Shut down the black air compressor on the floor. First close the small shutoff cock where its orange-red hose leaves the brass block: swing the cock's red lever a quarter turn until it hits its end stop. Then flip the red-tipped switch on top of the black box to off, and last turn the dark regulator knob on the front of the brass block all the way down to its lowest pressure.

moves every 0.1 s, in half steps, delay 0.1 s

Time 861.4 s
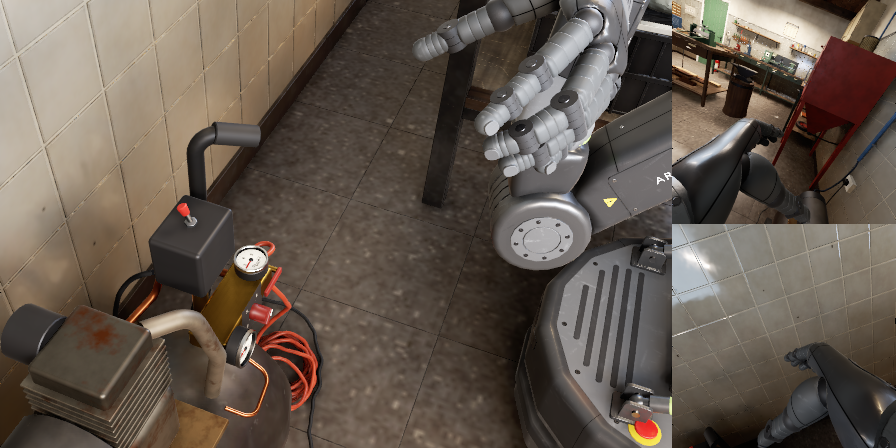C546 R544582490426552457441480578096t515488623i521606624m504606625r487607622l472604602e624618539 L523566348416546472478517596096t515512623i521394624m504394625r487393622l472396602e559626383

R502498500 L502498500
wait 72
R500502500e496516488 L500502500e501506520
R498520500e483562456 L498518500e504520572
R498542500498500498500e466608425 L492540500498498498500e508524666
R494568502498500496500e462626421 L482574508496498492500e516548664
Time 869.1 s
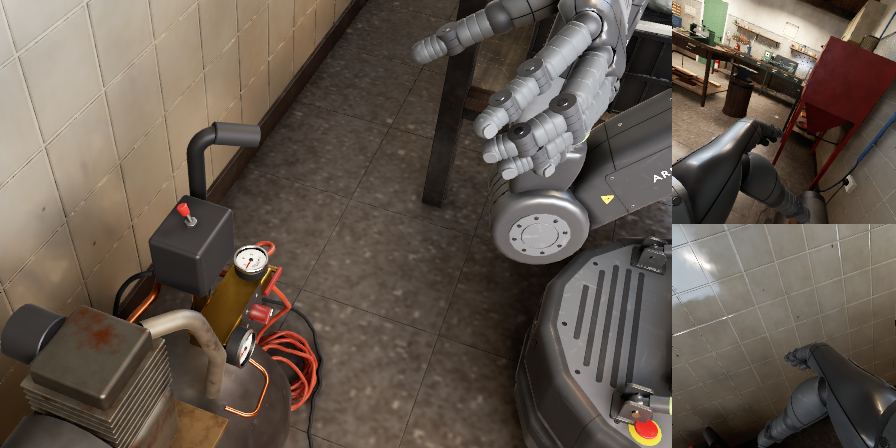C546 R544585490426552457441481578096t515488623i521606624m504606625r487607622l472604602e622629531 L523568348416546472478517596096t515512623i521394624m504394625r487393622l472396602e560630398

R486592508496500492500e479612451 L474598513494500488500e520572593
R484606508496500490500e497596480 L476602511494500488500e513592524
R488590504496500490500e488578498 L482580506496498490500e490580504
R494550502e486546502 L490544504e486546500
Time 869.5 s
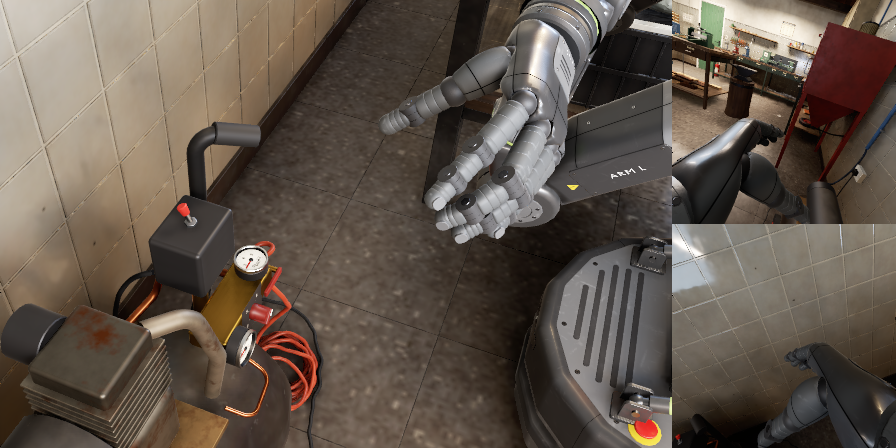C546 R541605491430555455440486578096t515488623i521606624m504606625r487607622l472604602e619649525 L518588350420552471480522595096t515512623i521394624m504394625r487393622l472396602e561645410

hold
hold
R504498498
hold
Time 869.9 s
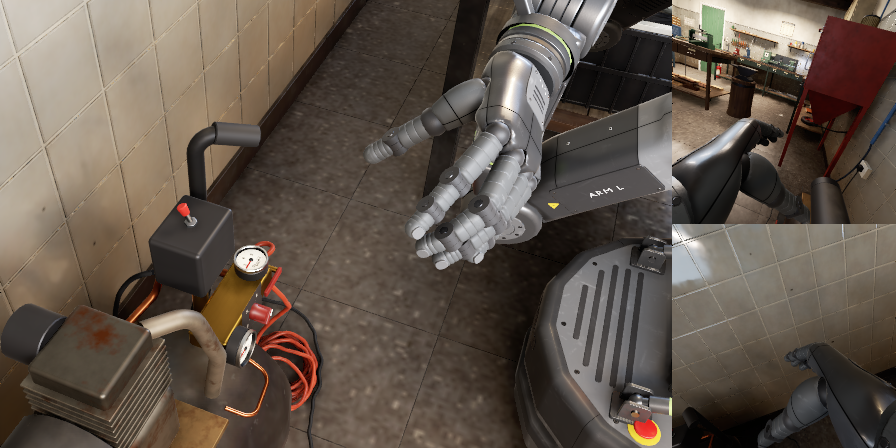C546 R541608491430556455439487579096t515488623i521606624m504606625r487607622l472604602e618651525 L517591351421553470479523595096t515512623i521394624m504394625r487393622l472396602e560647410

hold
hold
L502498500i499500500m500507500r500502500
Li497500500m500533494r500520501l501508504
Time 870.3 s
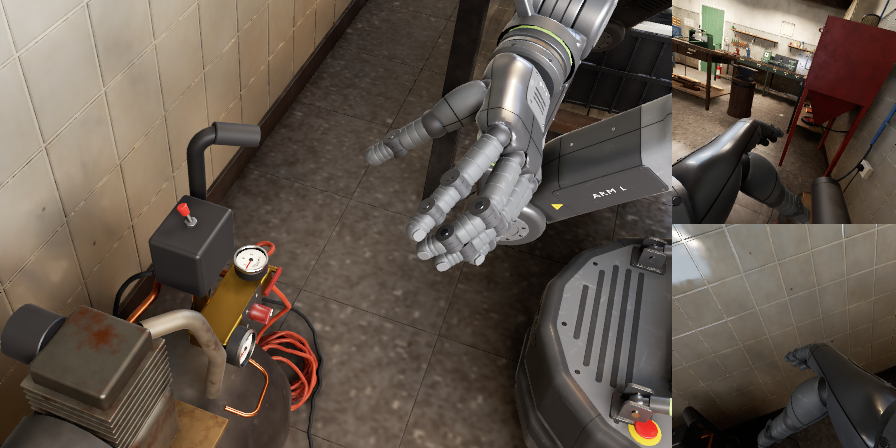C546 R541609491430556455439488579096t515488623i521606624m504606625r487607622l472604602e618651525 L517591351421553470479523595096t515512623i521394624m504394625r487393622l472396602e560647410

Li495500500m501556473r501552487l503537506
Li495500500m502552456r502563458l507561486
Lm502530460r502544447l507556457
Lm501509477r502516459l505528452
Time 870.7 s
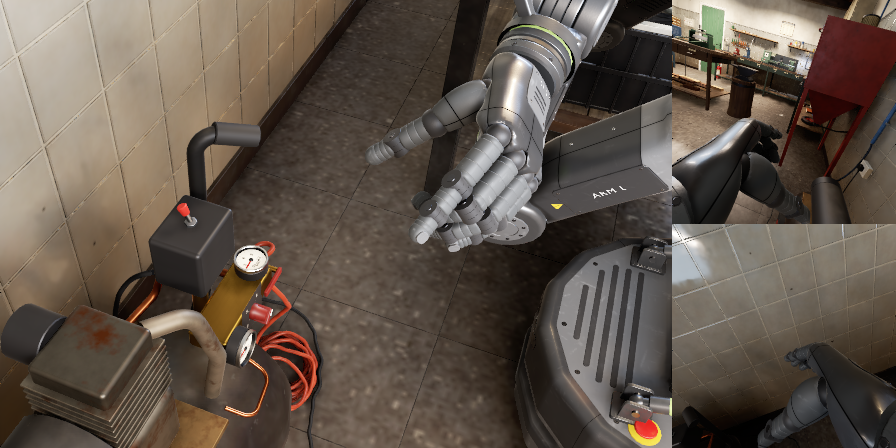C546 R541609491430556455439488579096t515488623i521606624m504606625r487607622l472604602e618651525 L517591351421553470479523595073t515512623i516395624m505453592r489454596l475447601e560647410

Lm501503491r501502485l501504471
Lm500500494r500500498l500499493
Lr500500498l500500498
L500498500500502500500r500500498l500500498
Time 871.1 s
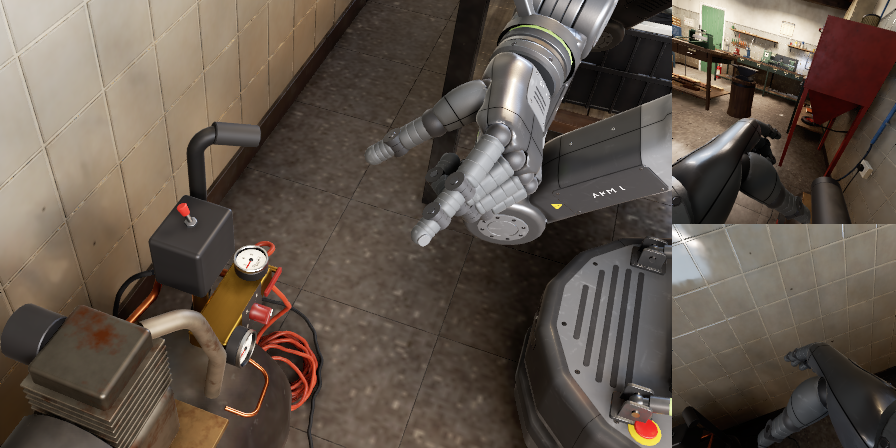C546 R541609491430556455439488579096t515488623i521606624m504606625r487607622l472604602e618651525 L517591351421553470479523595072t515512623i515395624m506457575r490460570l479461562e560647410

L498500500498504500500r500500498l500500498
L492504502498506500500r500500498e508512486
L484508504496508500500e511520476
L476514507494512498500e515526468
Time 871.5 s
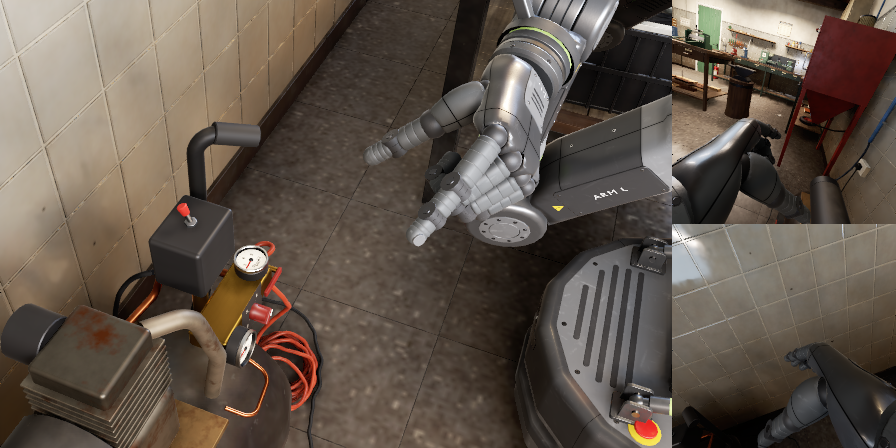C546 R541609491430556455439488579096t515488623i521606624m504606625r487607622l472604602e618651525 L515592351420553472482524595072t515512623i515395624m506456574r490460567l479461560e561649407

L470520511494516496500e519530460
L466526515494522496500e525532451
L464534517492526494500e532536443
L461544521492528492500e538538435
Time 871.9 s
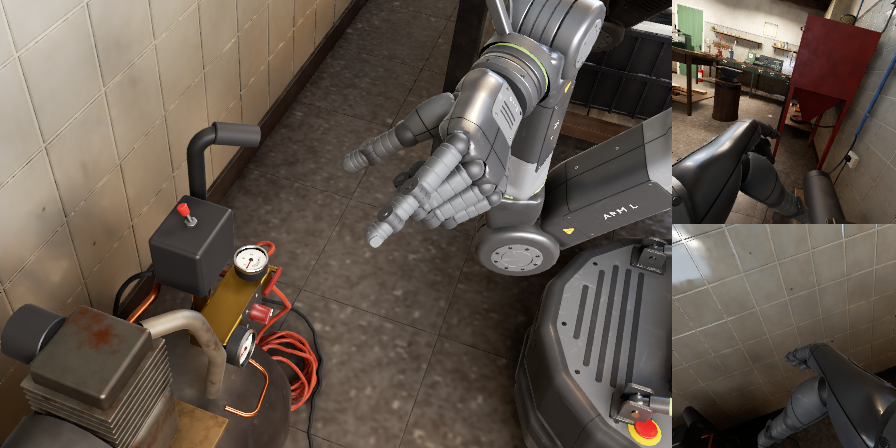C546 R541609491430556455439488579096t515488623i521606624m504606625r487607622l472604602e618651525 L509597354419554479494529596072t515512623i515395624m506456574r490460566l479461560e565655398

L461554527494532488500e542538425
L463566531494534484500e546534417
L469580535497538478500e554530407
L473594541497542474500e564526408
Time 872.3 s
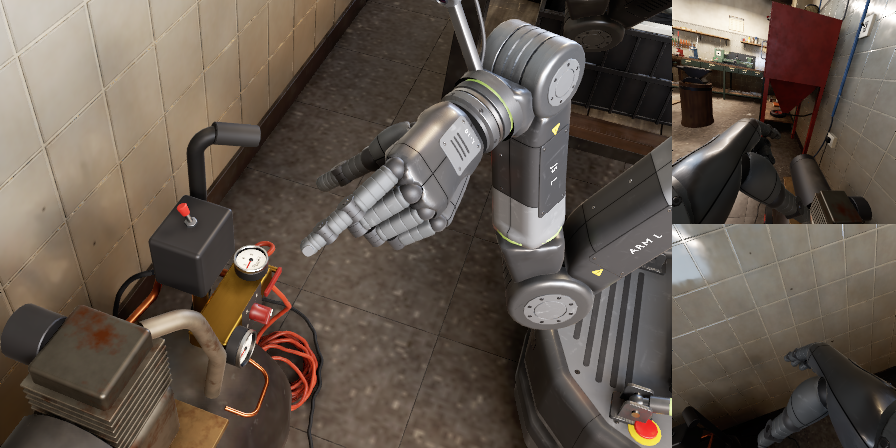C546 R541609491430556455439488579096t515488623i521606624m504606625r487607622l472604602e618652525 L501609360421561494518532593072t515512623i515394624m506456574r490460566l479461560e574662382

L474606557491546476500e580526422
L474608577482550486500e593528454
L477602595480550495500e598526487
L487598604482550504500e602520503
